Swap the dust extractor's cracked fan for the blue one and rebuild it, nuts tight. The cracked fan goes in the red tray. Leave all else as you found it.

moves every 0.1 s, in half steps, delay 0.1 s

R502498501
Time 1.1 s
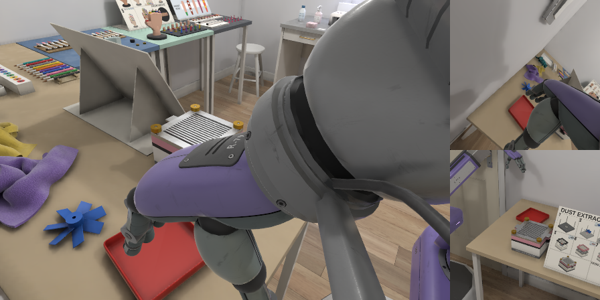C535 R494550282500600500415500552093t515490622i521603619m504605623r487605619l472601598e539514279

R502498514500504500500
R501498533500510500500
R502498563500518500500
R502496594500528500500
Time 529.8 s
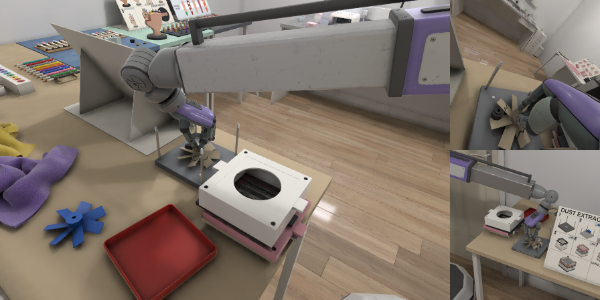C535 R487597396500600500594500533002t515539622i524559622m506552623r492532578l482532571e485542375

Ri500501501
R503498501
Ri500498500
Ri500495499
hold
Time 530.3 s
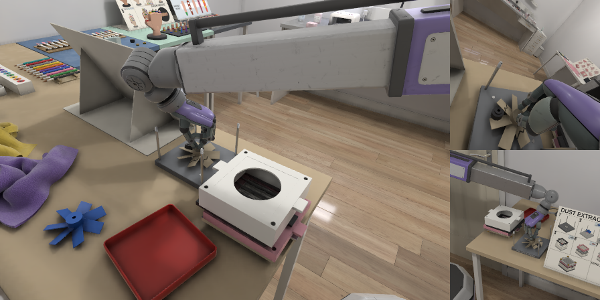C535 R487597396500600500594500533002t515538622i524559622m506551623r492532578l482532571e485542375

Ri500495499
Rt500502500i500499500
Rt501508497i499498499m500496498r500499498l501500499
Rt501511495i499497499m500495497r500499496l502499496
Rt501510496
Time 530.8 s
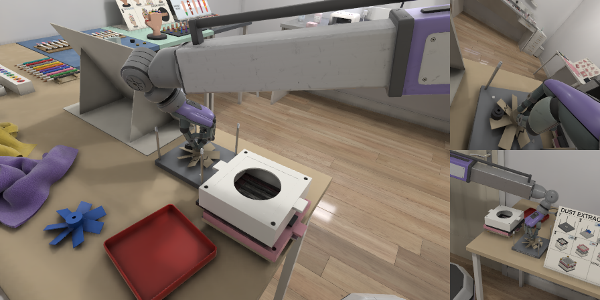C535 R487597396500600500594500533000t515540622i523554621m506550622r492531578l482532570e485542375

R503498501500480500500t501510496m500496498r500499496l502499496
R505498501500440500500t501511495i499498499r500499496l502499496
R505496501500408500500t501513495i499497499m499497499r500499496l501499496
R505496501500396500500t502515494i499496499m499497499r500499496l501499496
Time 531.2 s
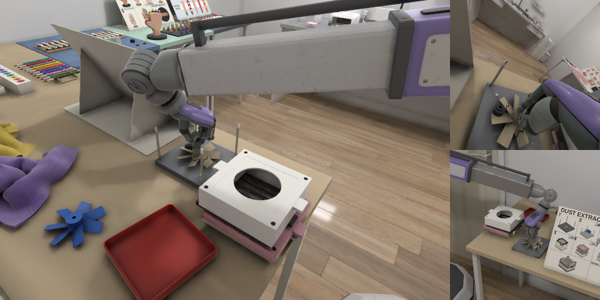C535 R487598396500600500582500558000t516542621i522551620m506546620r492530573l484530564e491541368

R505498501501392502500t501516493m499496498r500499496l501500497
R507498503501392502500t500509496i501500500m500499500r500499496
R507498503501392502500t499504498i501502501m501502501r500500496l500501500
R507498503501392502500r500501498l500501502
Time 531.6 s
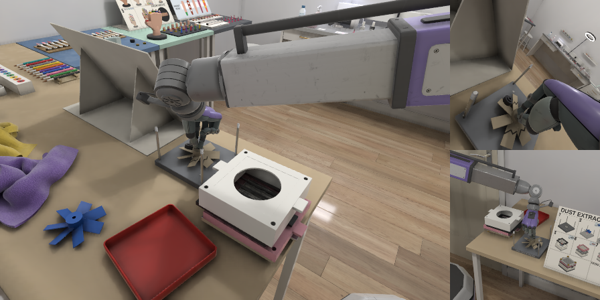C535 R487597396501600499517501599000t517542621i523551620m505545620r492529569l484530560e511541361

R505498501501392502500r500501500l500501503
R504498502501390502500r499500501l500501504
R504498502499396503500r499500501
R503498505500404504500t499506498i499499499
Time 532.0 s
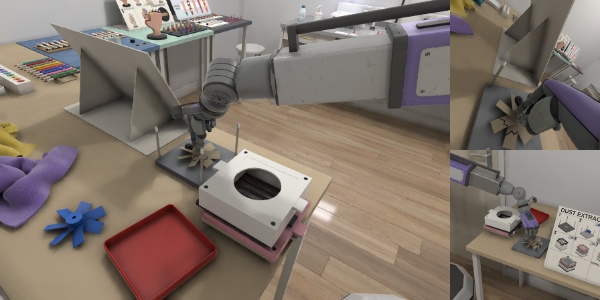C535 R487597396502600499450501587000t517542621i523553621m506545620r492530570l483530562e526540365

R503498505500408504500
R502498503499408503500
R500498504499406503500i500498500
R500498504499404503500
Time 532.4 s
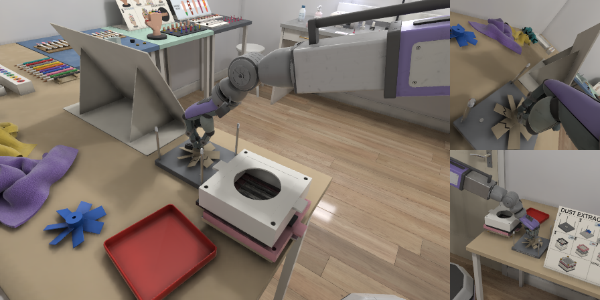C535 R487597396501600500404501528000t517543621i523554620m506546621r491530572l483531563e535540382

R499498503498398501500
R499498503498394501500
R499498503498392501500
R498498501498394501500
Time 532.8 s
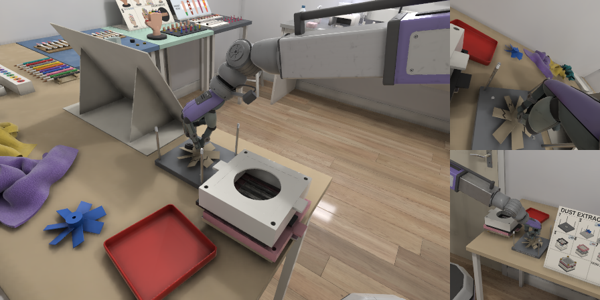C535 R487597396501600501407501464000t517543621i523553621m506546620r491530572l483531563e531540395

R498500501497392499500
R498500501497392499500
R498498501497392499500
R500498500497394499500
